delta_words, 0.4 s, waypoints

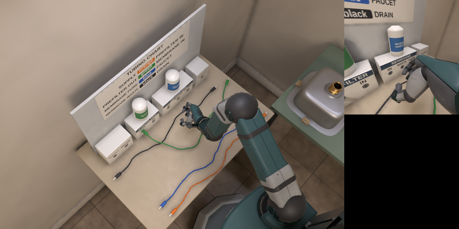R 53 1399 632, -65 75 11, 17 0 98, 18, tips 17 24 106, 17 70 108, 7 44 74. Camera 2287, 1 91 42, 100 -1 0

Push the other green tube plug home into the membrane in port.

R right 55 up 1 away 50 tipaway 19 ccw 7 tipright 15t500500500i500500500m500500499
